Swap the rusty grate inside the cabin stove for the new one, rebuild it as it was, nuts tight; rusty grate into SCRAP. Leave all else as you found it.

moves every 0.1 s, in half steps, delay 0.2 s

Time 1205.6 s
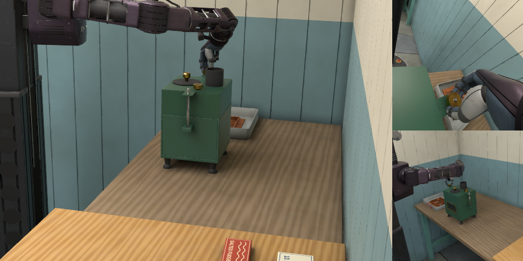C518 R511610741500600500467500594023t512521604i520556605m505556605r492534552l483533547e470559680

R498498502500586498500m500490496r500500498e482462448
R498498502500588500500t503521494i498491498m500489496r500500498l500500498
R498498502500586500500t504523492i498489497m500487495r500501498l500501499
R498498502502580500500t504526490i498488496m499486494l500501499
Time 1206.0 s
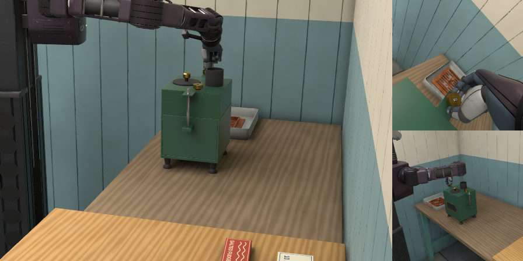C518 R511610741501600500519500598023t512521604i520556605m505556605r492534549l482533545e466555670

R496500502502578502500i498487496e498474500
R496500504500582502500t504526490r499501499l500501499
R498498504500588500500
R500498504500590498500
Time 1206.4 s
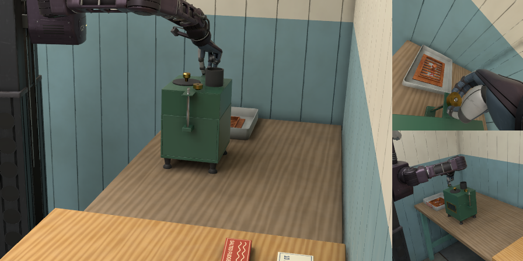C518 R511610741500600500568500574022t512522604i520556605m504556605r492535548l482534544e465545667

R500498504500584498500
R500498504500572500500e517500539
R500498502500552500500
hold
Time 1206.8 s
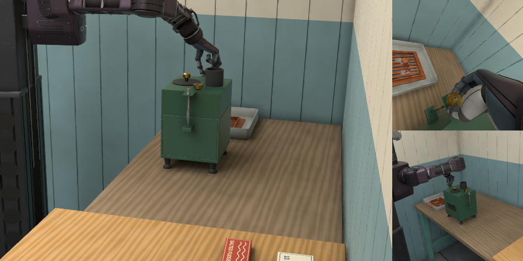C518 R511610741500600500597500524022t512522604i520556605m504556605r491535547l482535543e467547671

R500498502498510500500
hold
Rt505524492i498488496m501488495r500501499
R498498504500500500500t503515496i499493498m501492497
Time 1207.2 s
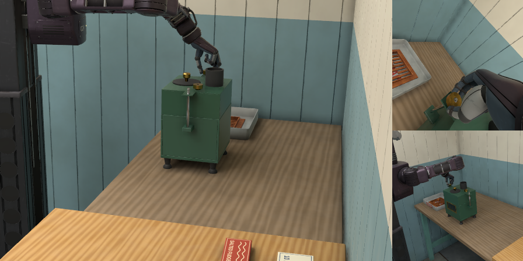C518 R511610741501600500600499507022t512522604i520556605m504556605r491535547l482535543e468547676

Rt501506499i499497499m500497499r500501500
R498498504500498500500t500499500i500501500m499501500r500499501
R498498504500490500500t500498500i500503500m499503500
R498498502500480500500t500496500i500505500m499504500e495490490
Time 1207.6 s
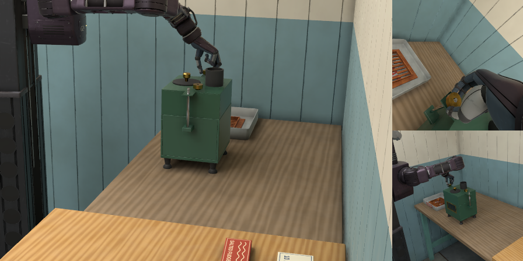C518 R511610741500600500600500507023t512521604i520556605m505556605r491536547l482535543e468547676

R498500502500452500500t501494500i500507501m500507500r500500502l500499501
R498500502500424500500t500496500i500504500m501505500r500499503l500498505
R498500500498408502500l500499503
R498500500500406502500r500499505e488476479
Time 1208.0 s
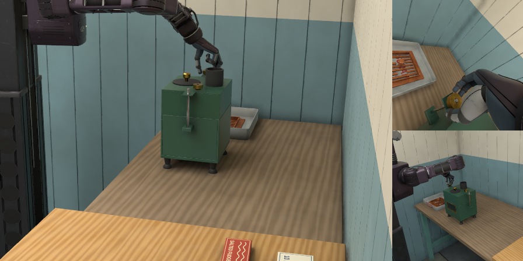C518 R511610741500600500595500531035t512515604i520563605m504562605r492535548l482534543e467545673

R498498502500412500500t500501500l500500501
R502496502500424498500
R502498502500424498500r500500502l500500501e502558494
R500500502500416500500l501500501
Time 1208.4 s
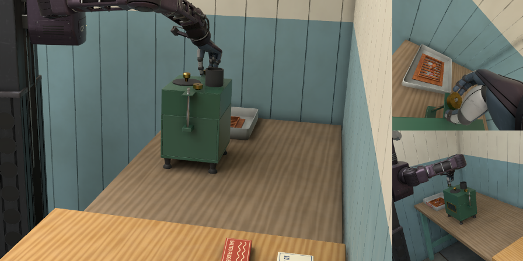C518 R510610741499600500565501576037t512514604i520563605m505564605r492533553l482534546e465542669

R496500500500406500500t500507500i500494500m500493500l501499503
R496498504502402500500t500503499i500499500m500498499
R496498506502406500500t501513497i499495499m500494498r500501499l500500501
R496500504502430500500t500503500i500496500m500495500r500500501l500500501
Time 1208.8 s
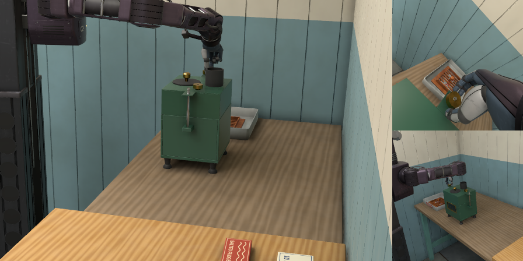C518 R511610740500600499505501600030t512518604i520561605m505561605r492533555l482533549e466554670

R498500504500456498500t500497501m500497501r500500501e515498541
R498498504498480498500t499499501i500502501m500501501
R498498502t501513497i499497499m500497498r500500498l500501499
Rt502524493i499491498m500491496l501500498
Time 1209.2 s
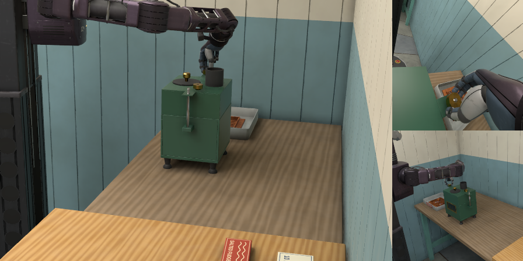C518 R511610741500600501462499592027t513518605i520558605m505557605r492534556l482532550e470559680

Rt503529489i499488496m500488495r500500497l501500498
Rt503525491l501500498
R498498504500512500500t502519494i499490497m500490497r500500498l501500498
R498498504500532500500t502522492i498489497m500489496r500500498l500500498
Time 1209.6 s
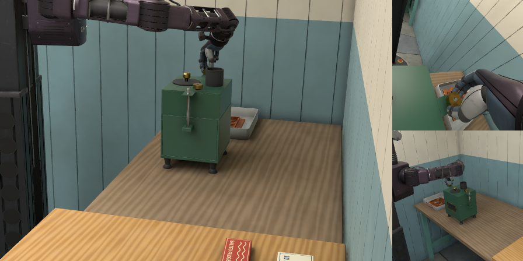C518 R511610741500600500461500592022t513522604i520557605m505556604r492534553l483533548e470558681

R498500502500556500500t503526491i498488497m499488496r500500498l500500498
R498500502500574500500t503520494i499491498m499491497r500500498l500500498
R498498502500584500500r500500498e480460446
R498500502500588500500r500500498l500500498
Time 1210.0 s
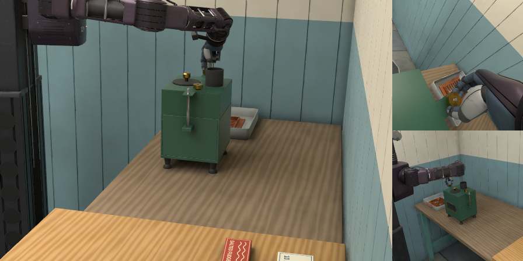C518 R511610741500600500487500599022t512521604i520557605m505556605r492533551l482533546e468557676

R498500502500584500500t503522493i498490497r500501498
R498498504500578500500t503524492i498488497m500489496l500501499
R496500504500576500500t504528489i498486496m500487495e498456504
R496500504500580500500r500501499
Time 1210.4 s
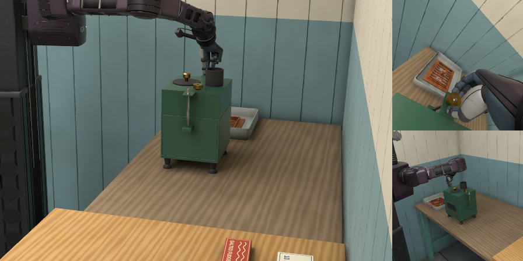C518 R511610741500600500544500590023t513522604i520557605m505556605r492534548l482533544e465548668

R498500502502586500500l500501499
R500498502502590500500
R500498504500586500500
R500498504500574500500r499501499l500501500
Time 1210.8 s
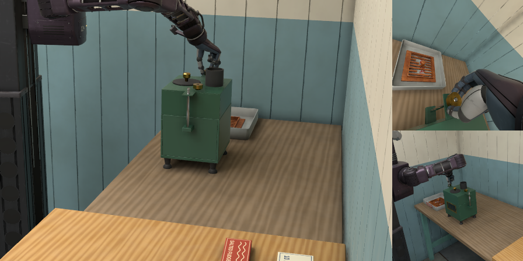C518 R511610741500600500585500552022t512522604i520557605m505556605r492535548l482534543e465542669

R500498504500556500500e513496535
R500498502500532500500
R500498502498512500500
hold
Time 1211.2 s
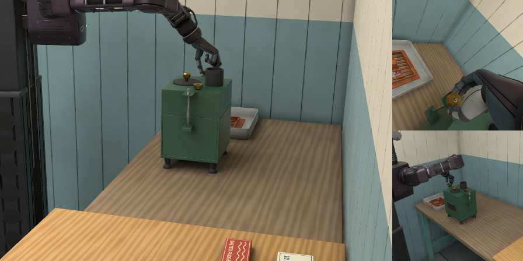C518 R511610741500600501599500513022t512522604i520556605m505556605r491536547l482535543e468544675

hold
Rt503519494i498491497m500491496
R498498504500498500500t501505499i500498499m500498499
R498498504500490500500t500499500i500502500m500502500
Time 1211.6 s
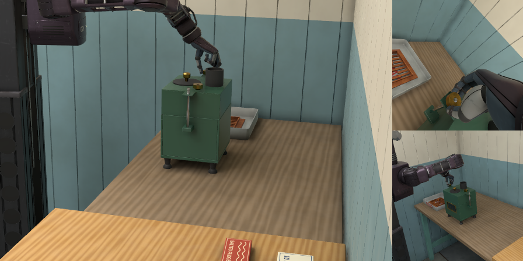C518 R511610741500600500600500508022t513522604i520556605m505556605r491536547l482535543e468543677

R498500504500478500500t500497500i500503500m500504500
R498500502500450500500t500494500i500506500m500506500r500500501l500500501
R498500502500422500500t500494500m500507500r500500503l500498502e483492461
R498500500500412500500t500496500m500504500r501497504l501497503
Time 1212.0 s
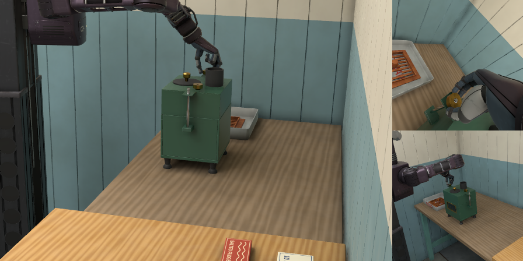C518 R511610741500600500598500519028t512518604i520559605m505559605r491536547l482535543e468544676

R498500500500412500500t500499500r500498505l500499503
R500498500500418500500r500500503l500500502
R502496502500424498500t500501500r500500503l500500501
R500498504500426498500r500500503l500500501e503556492
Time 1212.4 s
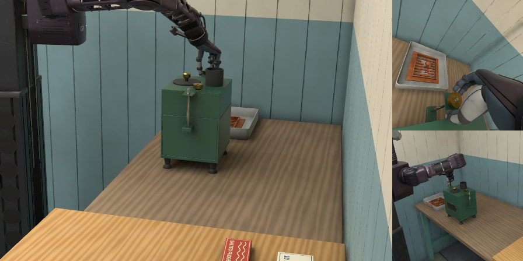C518 R510610741500600500570500571037t512514604i520563605m505564605r492533552l482533546e465541669

R498500502500420500500r500500502l500500501
R496500500500410500500t500505500i499496500m500496500r500500502l501500503
R496498502500404500500m500495500r500500501
R496498504500404500500t501511498i499495499m500496499r500500499l501500501
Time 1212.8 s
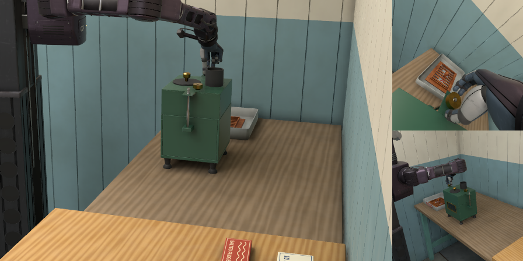C518 R511610741500600500524500597036t512515604i520563605m505564605r492534555l481533548e465550668

R498498506500424500500t500504500i500496500m500496500r500501500l500500501
R498500504500452500500t500498500m500496500r500500501
R498500504500476498500i500502501r500500501
R498500502
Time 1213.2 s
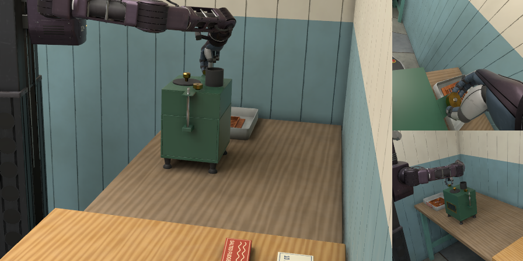C518 R511609741499600501467499594026t513520604i520558605m505558605r492534555l482533550e469558678

Rt500513498i500496499m500497499r500500499l500500499
Rt502524493i499488497m500492497r500500497l500500498
Rt502526492i499487497m500490496l501500498
R498500502498510500500t502526491i499488497m500488495l501500498
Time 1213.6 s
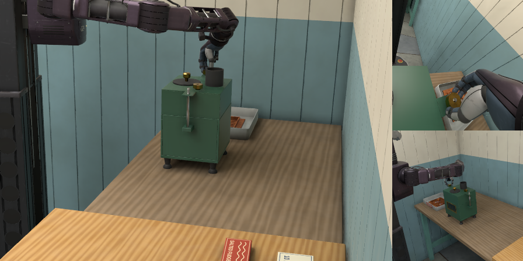C518 R511609741500600501461499592025t513520604i520557605m505557605r492534555l482533550e470559681

R498500504498528500500i498488496m500487495r500500498l501500498e494488475
R498500502500550500500t502526490i498488496r500500498l500500498
R498498502500570500500t503527489i498488496r500500498l500500498
R500500502500584500500t505529489m499487495r500500498l500500498
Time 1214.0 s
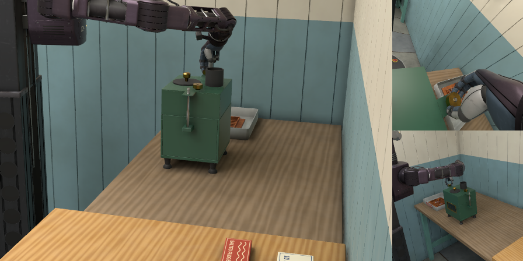C518 R511610741500600500473500596022t512521604i520556605m505556604r492534552l483533547e469558679

R500500502500588500500t507528489i498488496m499486494r500500498
R500498502500586498500t509528489r500500498l500500498e490434479
R500498502500582500500
R500500502500468502500e506526506
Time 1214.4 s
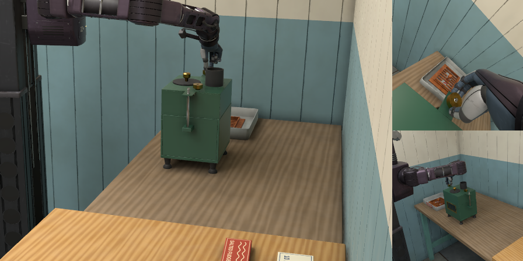C518 R510610741500600499529501596021t507523604i521555605m504556605r492534550l482533545e466553669

Rt513528489i497488496r500501499l500501499
hold
R498500502504482500500
R496500504i496485496r499501499l500501499
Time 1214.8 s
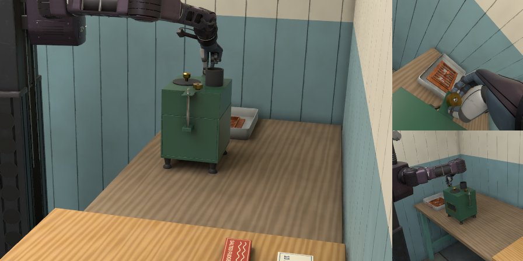C518 R511610741500600498530502595021t510522604i521556605m504556605r492534549l482534544e466550669

R496500506500508500500
R494500506502520500500
R494500506502528500500
R496500506500528500500
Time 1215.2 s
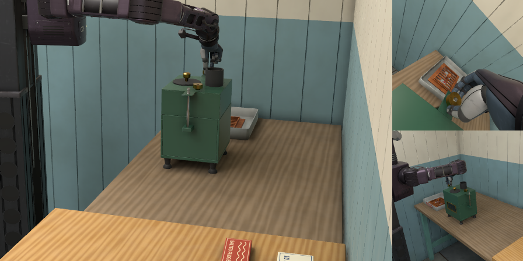C518 R511610741500600499525501597021t513522604i520556605m504555604r491535547l482535542e466552669

R496500506500522500500
hold
R498500504t511529488i498487495r500501499
hold
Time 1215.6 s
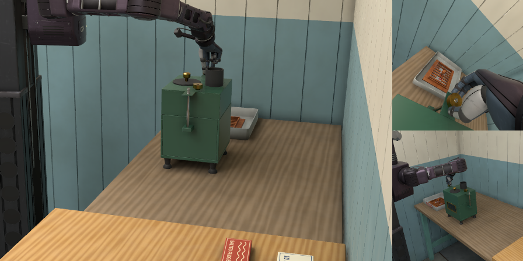C518 R510610741500600500541500591021t509522604i520555605m504556605r491535547l482535542e465548667

hold
Rt507515496i498494498m500493497
Rt499500500i500500501m500499500r500499500
Rt500498500i500502500m500502500
Rt501496500i500504500m500504500
Rt502491500i500511500m500511500r500500501l500500501
Rt504490500m501510500r500499505l500499503
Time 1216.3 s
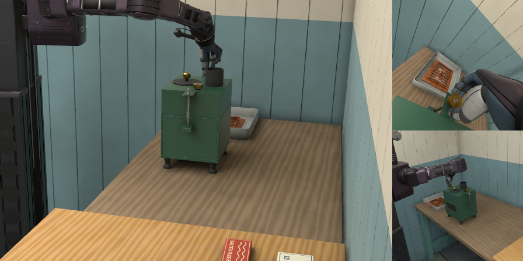C518 R510610741500600500541500591024t508520604i520556605m504557605r491535547l482535542e465548667

Rt503494500m501505500r500499504l501498505
Rt502499500i500502500l500499503
Rr500501503l501498503
Rr500500503l501499502
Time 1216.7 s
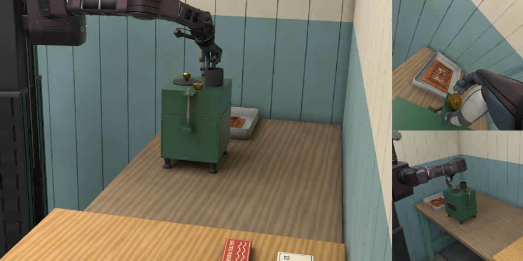C518 R510610741500600500541500591044t512510604i520566605m505567605r492534550l482534545e465548667

Rt500501500r500501503l501499502
Rr500500502
Rl500500501
hold
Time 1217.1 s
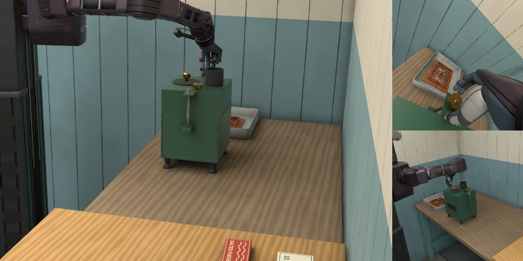C518 R510610741500600500541500591043t512512604i520567605m505567605r492535554l482532549e465548667

Rr500499501
R498496502l500501501
R498480502
R498460496500502500500t500501500i500499500
R494446475500506500500t501507500i499496500m500497500r500500499l500500499
R490440451500512500500t500501500i500499500m501500500r500501500l501500500
R486448427500518500500m501500500
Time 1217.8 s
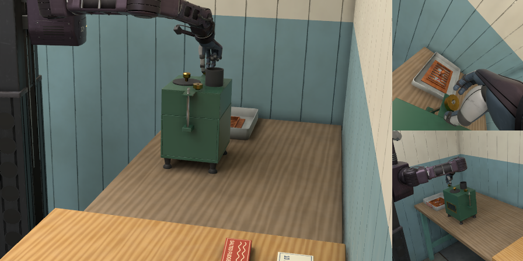C518 R510606741500600500542500591043t512512604i520567605m505567605r492533556l482533550e464546667

R485462413500522500500e449474434
R483472404498522500500e443478433
R481474406498522500500e439488435
R481472404500524502500r500499500e435496437
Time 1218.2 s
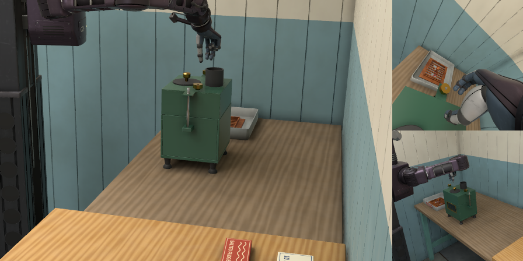C518 R509597730500600500550499586040t513514604i520565605m506566605r492534556l483533550e456541655

R479472404500524502500e430496440
R479478406500522500500e430498446
R479492408498522500500
R484522425498518500500
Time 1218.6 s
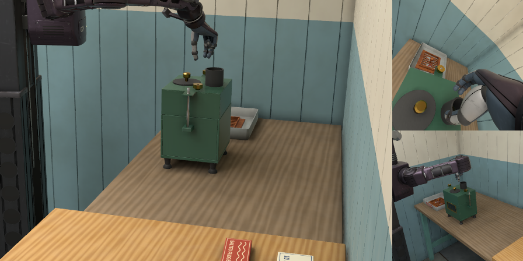C518 R505591710500600501564499577040t512513604i520566605m506566605r492534556l483533550e443539642

R488552449498512502500
R494558475500506502500
R496544494
R498524502
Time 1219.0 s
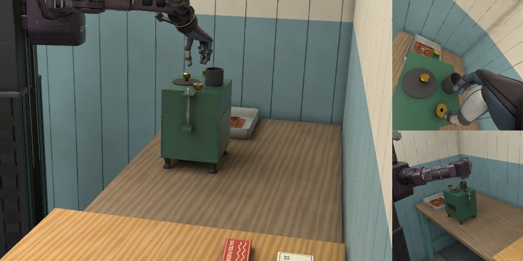C518 R501593692501600500574499567040t512513604i520566605m506566605r492533556l483533550e433542635

hold
R500500502
hold
hold
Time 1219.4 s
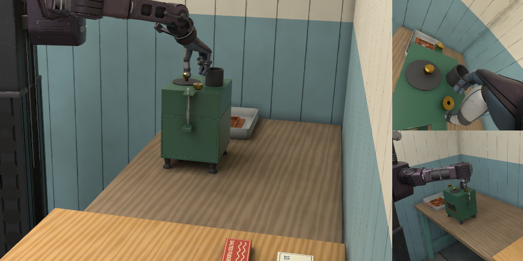C518 R501601690500600500575500566040t512513604i520566605m506566605r492533556l483533550e432545634

hold
R504518504
R510538507
R508548507
R504542504
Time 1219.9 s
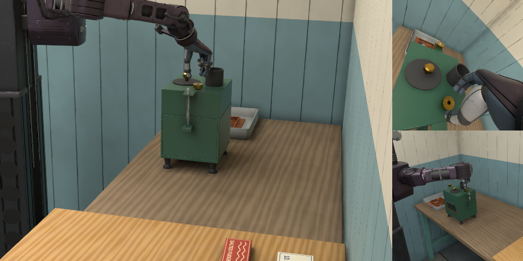C518 R502603690500600500575500566040t512513604i520566605m506566605r492533556l483533550e433545635

R500524502
R498508502
hold
Rt500505500i500495500m500495500
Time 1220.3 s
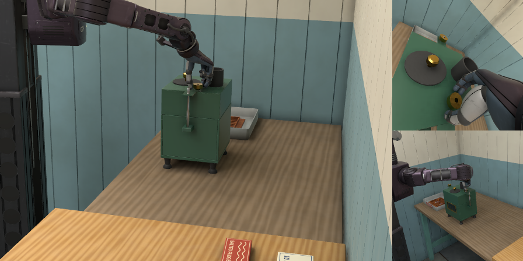C518 R503610691500600500575500566040t512513604i520566605m506566605r492533556l483533550e435548636

hold
Ri500495500
Rt500504500i500494500m500495500
Ri500495500
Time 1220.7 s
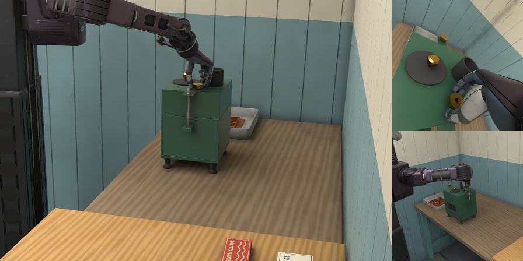C518 R503610691500600500575500566032t512517604i520561605m506562605r492533556l483533550e435548636

Rt500504500i500494500m500496500
Rt500499500i500494500m500495500
Rt500501500i499499500m500499500
Rt501507499i499498499m499499499r500500499l500500499
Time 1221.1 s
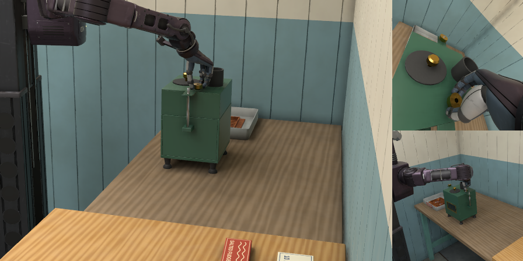C518 R503610691500600500575500566026t512519605i520556606m506558605r492533556l483533550e435548636

Rt501513497i499497498m499498498r500500497l500500498
Rt501514497i499495498m500496498
Ri499493498m500494498r500500497l500500498
Rl500500498
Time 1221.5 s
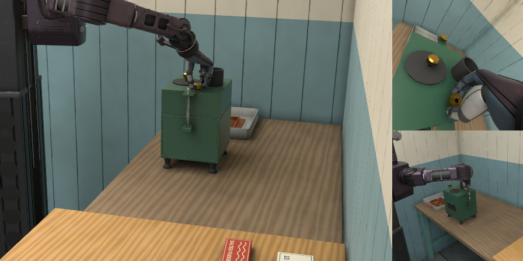C518 R503610691500600500575500566024t513520604i520556605m505558605r492533554l483533549e435548636

Rr500500498
Rr500500498l500500498
hold
R498492502r500500498l500501498
R496478498
R487468483
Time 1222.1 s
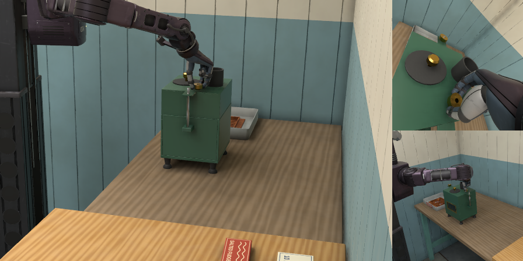C518 R503610691500600500575500566023t512520604i520555605m505557605r492533551l482533546e435548636

R475466462r500501498l500501498
R468466447
R470460446
R477466458
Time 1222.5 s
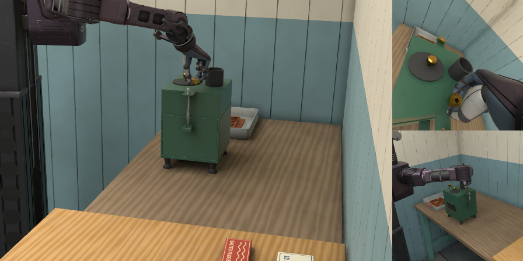C518 R500604685500600500575500566023t512520604i520555605m505557605r492534548l482535543e431547633

R484480475m500495499r499501500
R491492487
hold
hold
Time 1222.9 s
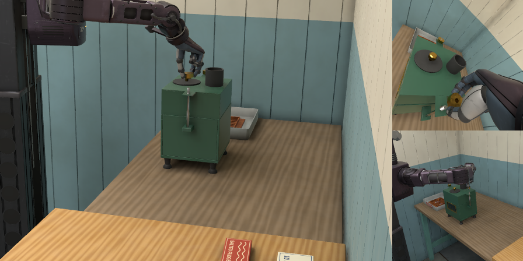C518 R495599677500600500575500566023t512520604i520555605m505557605r492535547l482535543e422547629

Rt500511497r500501499
hold
R500502502e498494500
R502516504
